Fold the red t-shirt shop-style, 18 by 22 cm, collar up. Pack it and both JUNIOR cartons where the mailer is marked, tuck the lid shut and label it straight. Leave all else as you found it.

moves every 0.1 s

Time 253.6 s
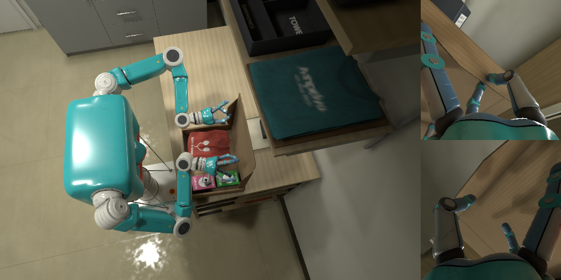C567 R526753323599500484516500599069t500457623i598500606m500540623r402500606e464794273 L522753390598500520480500598000t500497616i598500606m500489623r402500606e458729448

Rt500504502
Rt500510501
Rt500511500
Rt500507499
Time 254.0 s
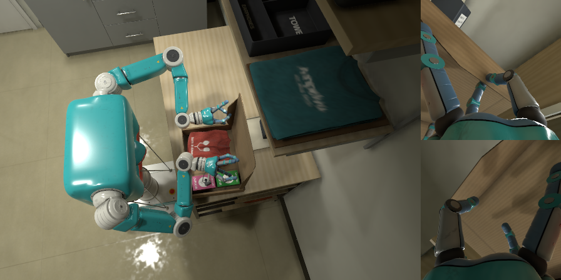C567 R526753323599500484516500599062t500464624i598500606m500540623r402500606e464794273 L522753390598500520480500598000t500497616i598500606m500489623r402500606e458729448

Rt500504499
hold
R499499499500499500500 L499498502500501500500
R499499499500498500500 L499498504500503500500
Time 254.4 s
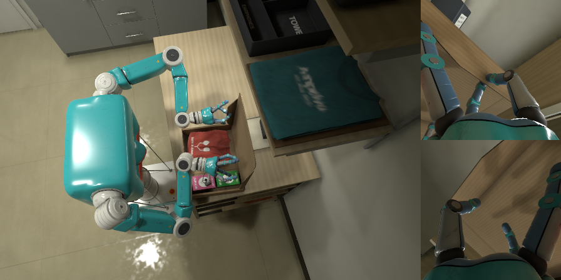C567 R526753323599500484516500599058t500468623i598500606m500540623r402500606e464794273 L522753391598500519481500598000t500497616i598500606m500489623r402500606e458729448

R499498498500497500500 L498499506500504500500
R499498497500496500500 L498499506500504500500
R499499496500496500500 L498499506500505500500
R499499495500495500500 L498499507500505500500
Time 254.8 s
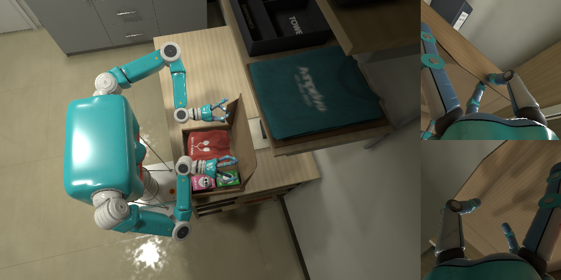C567 R526753322600500490510500600058t500468623i598500606m500540623r402500606e463795269 L521753393599500511489500599000t500497616i598500606m500488623r402500606e455728454

R499499494500494500500e495498481 L498499508500505500500
R500498491500493500500 L498499507500504500500
R499498489500492500500 L499499506500504500500
R498497486500491500500 L499499505500503500500
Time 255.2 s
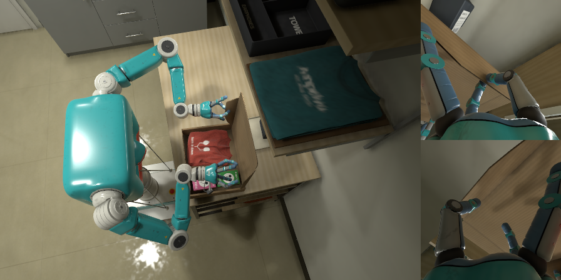C567 R526753318600500501499500600058t500468623i598500606m500540623r402500606e461794260 L521753396600500505495500600000t500497616i598500606m500488623r402500606e452727459

R497493483500490499500 L499499503500502500500
R496490481500489500500 L500499502
R496486481500489500500
R495474485500489500500
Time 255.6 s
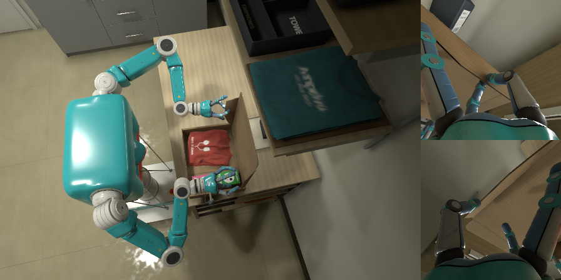C567 R524748310598500517483500598058t500468623i598500606m500540623r402500606e457790245 L521753396600500503497500600000t500497616i598500606m500488623r402500606e450727461

R494463488500489500500
R494458491500490500500
R495460493499491500500
R497470497495493500500
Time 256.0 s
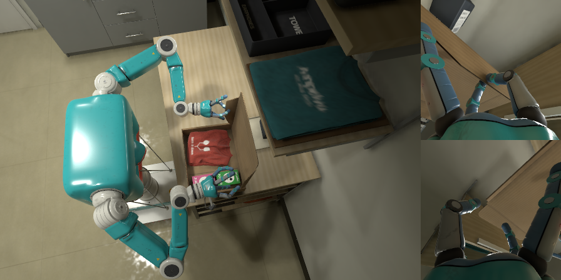C567 R522731307595500532468502595058t500468623i598500606m500540623r402500606e461778235 L521753396600500503497500600000t500497616i598500606m500488623r402500606e450727461

R499481499491496500500
R500488501488498499500
R500490502487498499500 L499499500
R499490503487499500500
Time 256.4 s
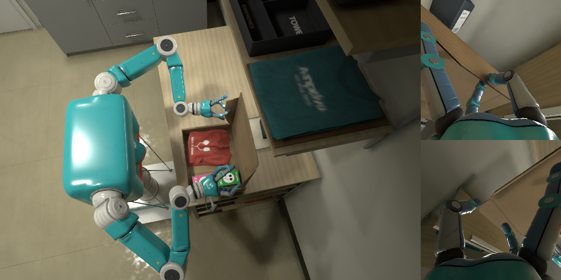C567 R522727308594506534465518592058t500468623i598500606m500540623r402500606e465767231 L521753396600500503497500600000t500497616i598500606m500488623r402500606e450727461

R499490503487499500500
R499491504486499499500
R499492504486499499500
R499492505486499500500
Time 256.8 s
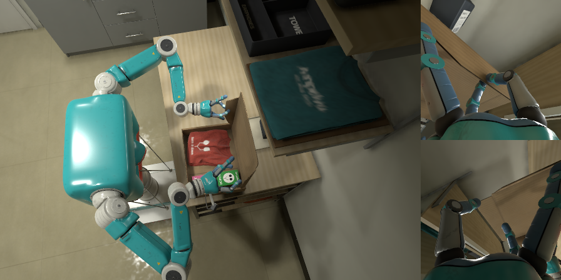C567 R522724309593512534464537586058t500468623i598500606m500540623r402500606e469757230 L521753396600500503497500600000t500497616i598500606m500488623r402500606e450727461

R500492506487499500500
R499492507487498499500
R499492507487498499500
R499493507486499499500
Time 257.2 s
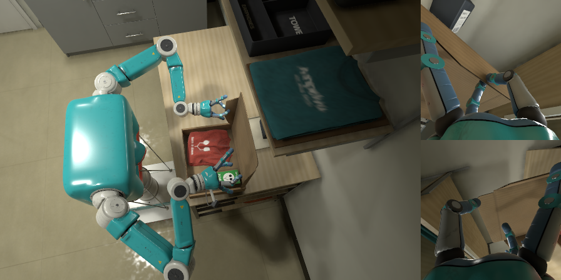C567 R522721312593517533463552577058t500468623i598500606m500540623r402500606e472748232 L521753396600500503497500600000t500497616i598500606m500488623r402500606e450727461

R499494508486499500500
R499493509487499500500
R499494510487499499500
R499494510487499499500
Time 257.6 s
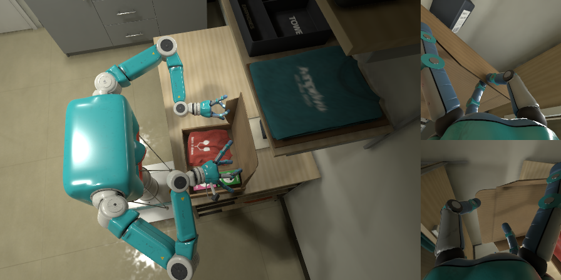C567 R522719316593523530463569562058t500468623i598500606m500540623r402500606e476741236 L521753396600500503497500600000t500497616i598500606m500488623r402500606e450727461

R499494511487498500500
R500495511486499500500
R499496511486499499500
R499495512487499499500
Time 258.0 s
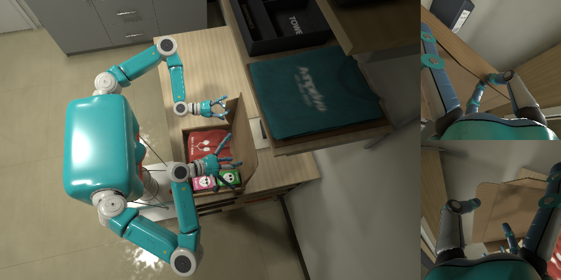C567 R522718320592528527462579548058t500468623i598500606m500540623r402500606e480734241 L521753396600500503497500600000t500497616i598500606m500488623r402500606e450727461

R500495512487499499500
R500496513486498500500
R499496513486498500500
R499496513487499499500
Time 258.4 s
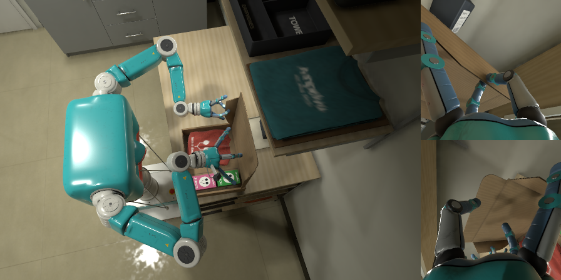C567 R522716327592533522462588528058t500468623i598500606m500540623r402500606e483728248 L521753396600500503497500600000t500497616i598500606m500488623r402500606e450727461

R500496514487499499500
R501496513487499499500
R500496514487499499500
R500497513487499500500
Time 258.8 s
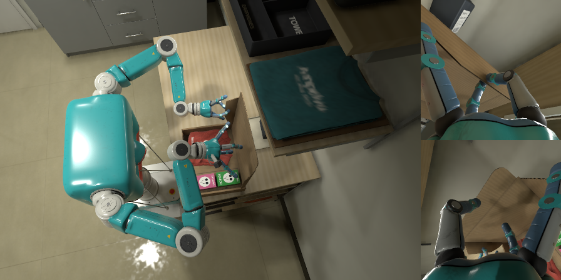C567 R523716332592535517463592512058t500468623i598500606m500540623r402500606e485722256 L521753396600500503497500600000t500497616i598500606m500488623r402500606e450727461

R500497513488499500500
R500497512490499500500
R501497512492499500500
R506497512495499502500
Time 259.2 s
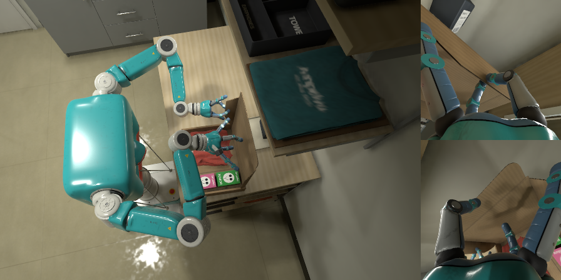C567 R523715337592538512462593496058t500468623i598500606m500540623r402500606e486717263 L521753396600500503497500600000t500497616i598500606m500488623r402500606e450727461

R510498513498500504500
R513498514500500504500
R515498513500500503500
R514498511500500503500
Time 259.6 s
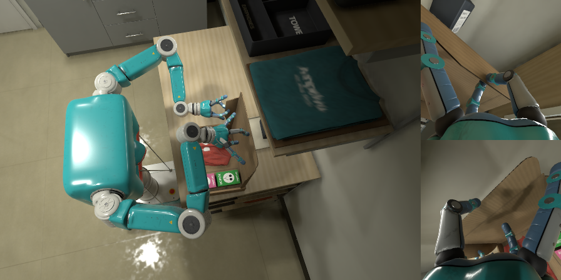C567 R530715343589544511457590495058t500468623i598500606m500540623r402500606e487716269 L521753396600500503497500600000t500497616i598500606m500488623r402500606e450727461

R512498510500500503500
R510498509
R507498507500500501500
R504498504
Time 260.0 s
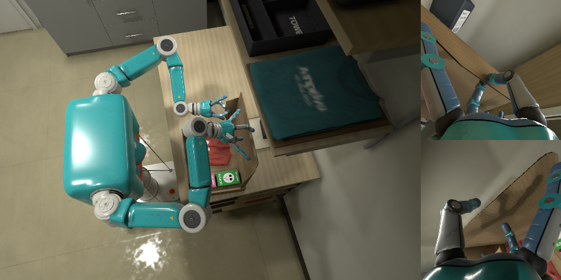C567 R534715347588546511454589494058t500468623i598500606m500540623r402500606e487716273 L521753396600500503497500600000t500497616i598500606m500488623r402500606e450727461

R502498502
R501498501500500500500
hold
hold
hold
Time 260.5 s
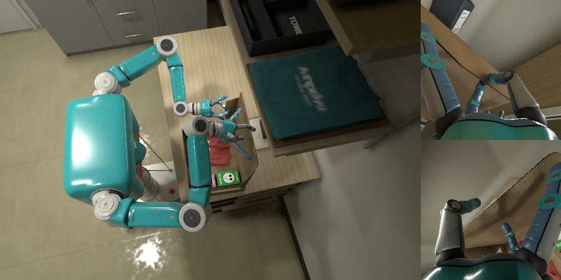C567 R535714347588547511454588494058t500468623i598500606m500540623r402500606e487716274 L521753396600500503497500600000t500497616i598500606m500488623r402500606e450727461

R500499500
R502500500500499501500
R505501500
R507503501
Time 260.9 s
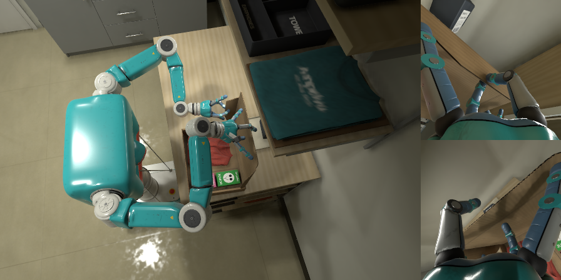C567 R536715347587547512453588494058t500468623i598500606m500540623r402500606e488716273 L521753396600500503497500600000t500497616i598500606m500488623r402500606e450727461

R505507501
R501511501500499499500
R499516500500499497500
R498518499500500496500
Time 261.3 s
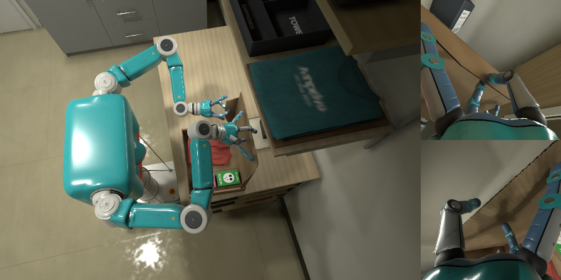C567 R537721348588545513455589494058t500468623i598500606m500540623r402500606e488719272 L521753396600500503497500600000t500497616i598500606m500488623r402500606e450727461

R498514499501500494500
R498508500501500492500
R498507500501500491500t500506499
R498507500501500491500t500511498
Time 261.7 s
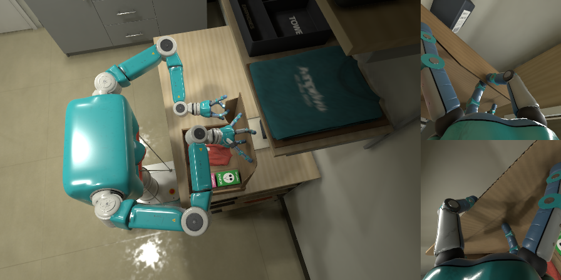C567 R537724347593533513467594496064t500463624i598500606m500540623r402500606e488723270 L520753396600500503497500600000t500497616i598500606m500488623r402500606e450727461

R498507500501500491500t500517497
R498508500501500491500t500520496
R498509500501500492500t500521495
R499510500501500492500t500522493m500498500
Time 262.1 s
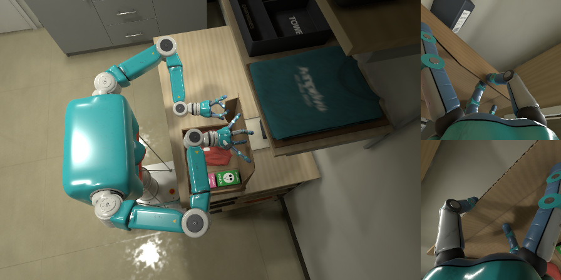C567 R536723347597519514481598498062t500465624i598500606m500541623r402500606e489726269 L520753396600500503497500600000t500497616i598500606m500488623r402500606e450727461

R499511500500500491500t500522493m500497500
R499512500500500491500t500522492m500496500
R499512500501500491500t500522492m500494500
R499512500501500491500m500493500
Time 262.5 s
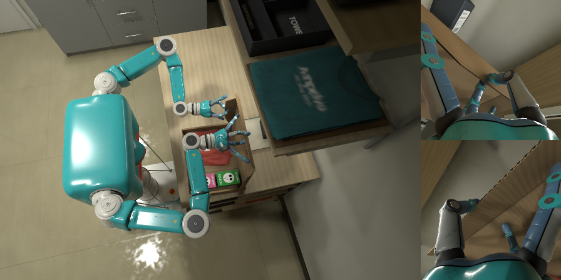C567 R534724347599504514496600500056t500469622i598500606m500539623r402500606e489728268 L520753396600500503497500600000t500497616i598500606m500488623r402500606e450727461

R499512500500500491500
R499512500500500491500t500498502m500502500
R499511500501500491500t500492504m500507500
R498507500501500490500t500484505m500513501
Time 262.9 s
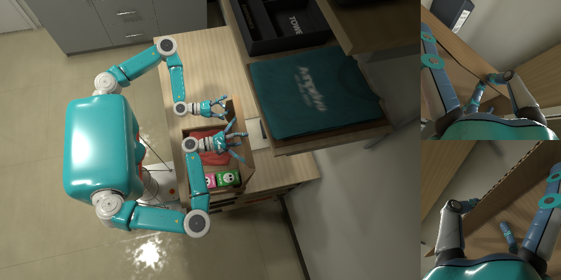C567 R534726347599491514509600502056t500465624i598500606m500535622r402500606e489732267 L521753396600500503497500600000t500497616i598500606m500488623r402500606e450727461

R497505499501500490500t500489503m500513501
R497504499501500490500t500498500m500513501
R497504500501501489500t500510498m500513501
R497505500501501489500
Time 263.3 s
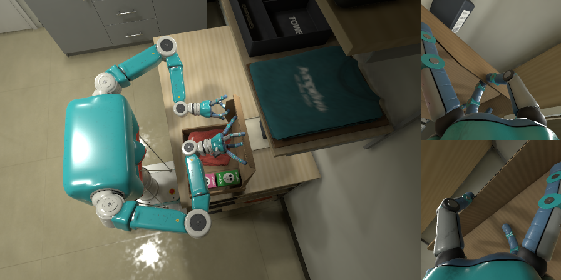C567 R532726347596475513524597503073t500456625i598500606m500542622r402500606e489735267 L521753396600500503497500600000t500497616i598500606m500488623r402500606e450727461

R497510500501500491500
R497517500501500494500
R496522499500500498500t500515497m500496501
R495524499499500501500t500524495m500490501
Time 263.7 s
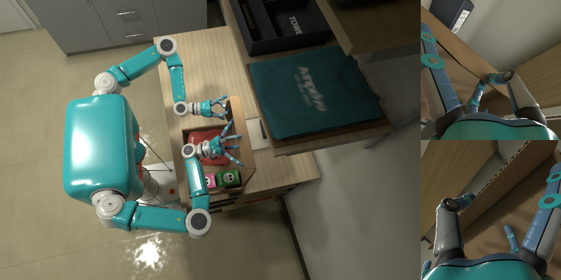C567 R530732347594468514531595505075t500457625i598500606m500545623r402500606e489739268 L521753396600500503497500600000t500498616i598500606m500488623r402500606e451727461

R496523499499500503500t500525494m500491500
R498520499499500504500t500525493m500496500
R500516500t500523491
R501513500499501503500t500521491m500501500
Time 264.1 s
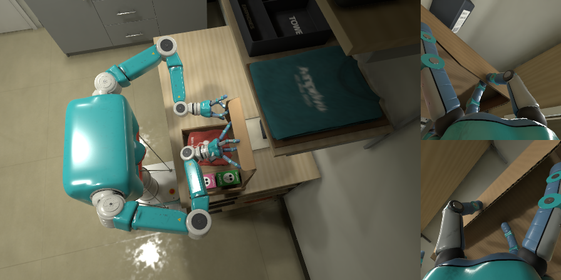C567 R529738346595472514528596504050t500475621i598500606m500539623r402500606e488743268 L521753396600500503497500600000t500498616i598500606m500488623r402500606e451727461

R501509500t500516494
R501507500500500502500t500506497
Rt500495502
Rt500484504
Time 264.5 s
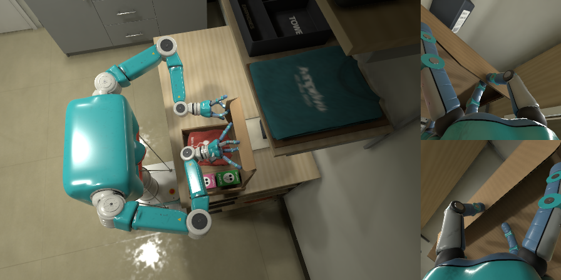C567 R529740347595473514526596504048t500477621i598500606m500539623r402500606e488744268 L521753396600500503497500600000t500498616i598500606m500488623r402500606e450727461

Rt500478504
Rt500477502
Rt500487501
Rt500505500
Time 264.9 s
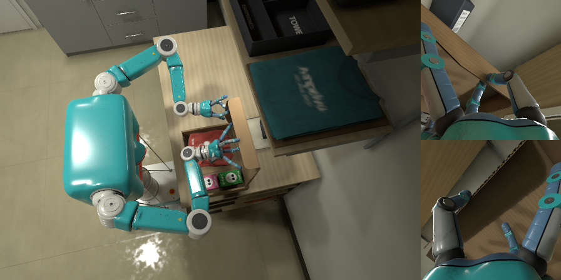C567 R529741347596474514526597504077t500448625i598500606m500539623r402500606e488744268 L521753396600500503497500600000t500498616i598500606m500488623r402500606e450727461

Rt500516500
hold
R499498500499500501500t500512499
R499497500499500502500
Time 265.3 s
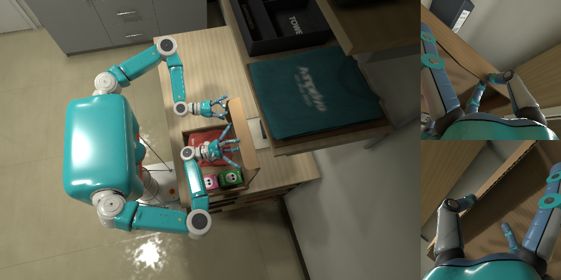C567 R529740347596475514525597503066t500459625i598500606m500539623r402500606e488744268 L521753396600500503497500600000t500498616i598500606m500488623r402500606e450727461

R499493499500499503500
R497489499499498505500
R495485499499497506500
R495481499499497507500
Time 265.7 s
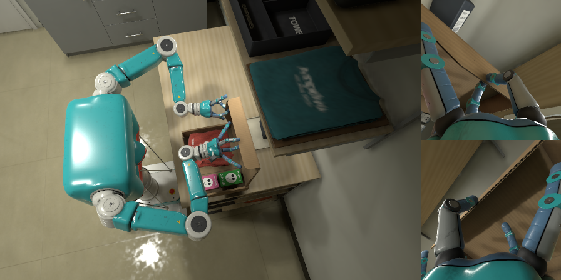C567 R528736346597482517518598503063t500462624i598500606m500539623r402500606e488741266 L521753396600500503497500600000t500498616i598500606m500488623r402500606e450727461

R493476498498498509500t500504500
R490473497498499511500t500505500
R486478490498500511500t500505499
R483488482498500510500t500504499
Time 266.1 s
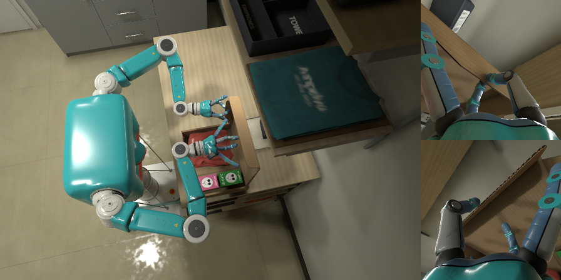C567 R523727343598498519502600500058t500467624i598500606m500539623r402500606e488733263 L521753396600500503497500600000t500497616i598500606m500488623r402500606e450727461

R486497469498497508500
R491503460499494506500 L500499500500501500500
R498506460500490502500 L500499500500503500500
R502507466501486500500 L500499501500505500500
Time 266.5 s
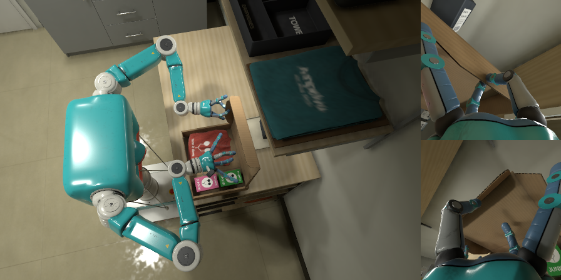C567 R521729328595504531496600499057t500469623i598500606m500539623r402500606e481731243 L521753396600500500500500600000t500497616i598500606m500488623r402500606e450726462

R503508469501484499500 L500499501500507500500
R503509471501484499500 L500499500500508500500
R503509473501484499500 L500499501500508499500
R503508475501483499500 L499499501500508499500
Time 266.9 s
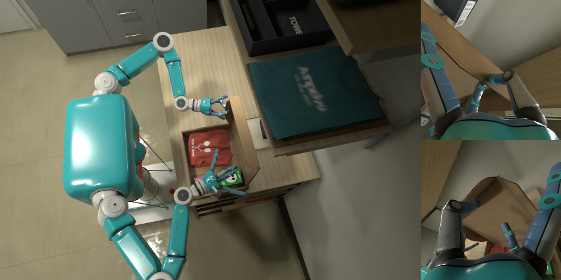C567 R522734316585503552497600500057t500469623i598500606m500539623r402500606e462730219 L521753396599499488512500599000t500496615i598500606m500488623r402500606e446726466

R503508477501483499500 L499499501500508500500
R504508478501483499500 L500499501501508500500
R505507480501483499500 L501499501500508500500
R507508481500483500500 L500499501500508500500e491496509
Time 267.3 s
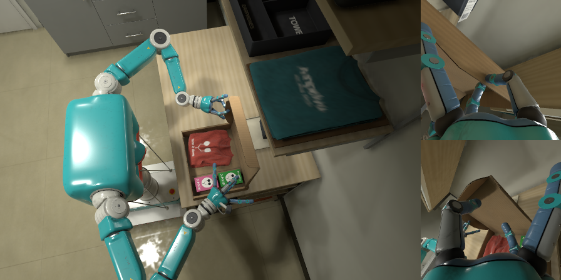C567 R524737307570501572499600500057t500469623i598500606m500539623r402500606e447729209 L521753396597500476524500597000t500496615i598500606m500488623r402500606e442725470

R510509482499483501500 L500499500500509500500
R512509481500483501500 L500499500500509500500
R514508482500483500500 L500499500500508500500
R514507485501484500500e510542510 L500499500500508500500
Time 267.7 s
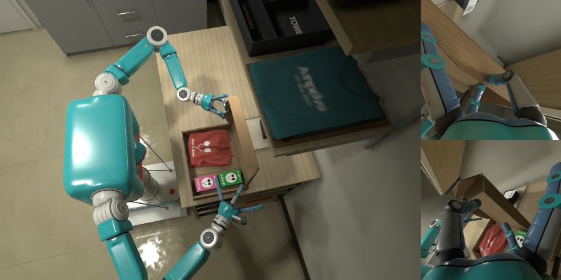C567 R529741300552502585498600499057t500469623i598500606m500539623r402500606e445745208 L521753396594500465535500594000t500496615i598500606m500488623r402500606e438725474

R513506490501484500500 L501499500500507500500
R512506494500484500500 L500499500500506500500
R511504498500483500500 L499499500500504500500
R511503502501484500500 L500499500500502500500
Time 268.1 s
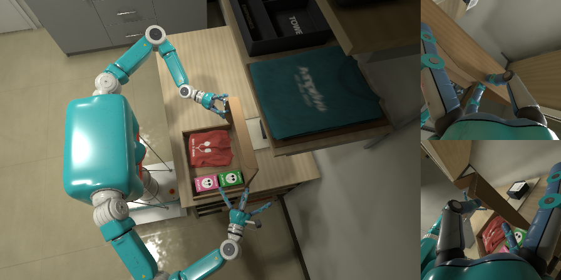C567 R534744297527501596498600500057t500469623i598500606m500539623r402500606e453755215 L522753396590500457543500590000t500496614i598500606m500487623r402500606e436725476

R510503504501486500500
R509503505500488500500
R508502505500489500500
R507501505500491500500
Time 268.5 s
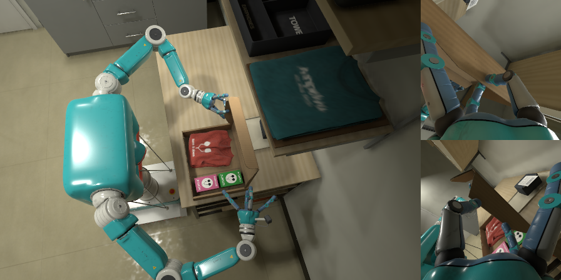C567 R538746299510500600498600500057t500469623i598500606m500539623r402500606e463758225 L522753396590500457543500590000t500496614i598500606m500487623r402500606e436725476

R505500505500493500500
R503500505500495500500
R502500503500496500500
R501499501
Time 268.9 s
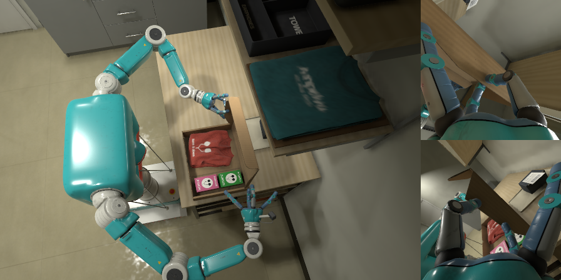C567 R540746301502500600498600500057t500469623i598500606m500539623r402500606e469757230 L522753396590500457543500590000t500496614i598500606m500487623r402500606e436725476

hold
hold
R499498501
hold
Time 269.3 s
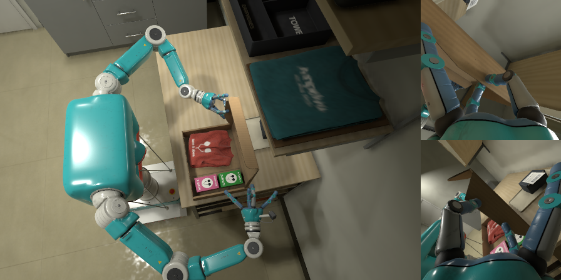C567 R540746301502500600498600500057t500469623i598500606m500539623r402500606e469757230 L522753396590500457543500590000t500496614i598500606m500487623r402500606e436725476

R499499502500499500500
R499499503
R499499504500500499500
R498499504500500499500
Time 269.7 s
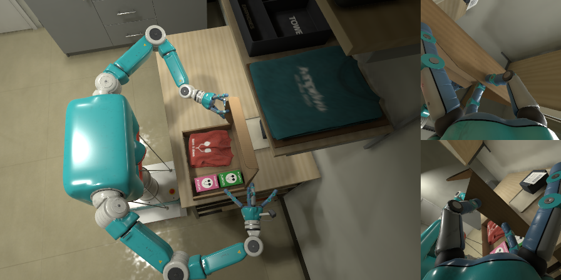C567 R540746303501500600499600500057t500469623i598500606m500539623r402500606e469757231 L522753396590500457543500590000t500496614i598500606m500487623r402500606e436725476

R498499505
R498499507 L499499498
R497499508500499499500
R496499508500499498500 L499499498
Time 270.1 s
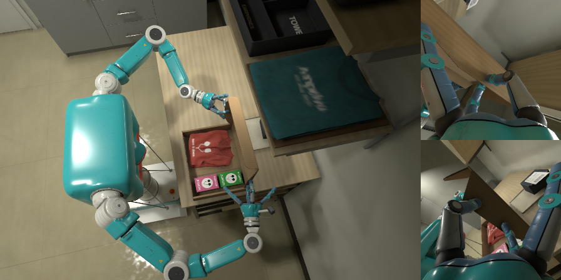C567 R539746306500500600500600500056t500469623i598500606m500539623r402500606e470758232 L522753396590500457543500590000t500496614i598500606m500487623r402500606e436725476

R494499510501499498500 L498499498
R493499510501499497500m500501499 L496500497
R493499508501499497500 L495500497
R492500505501498496500m500502499 L494501497
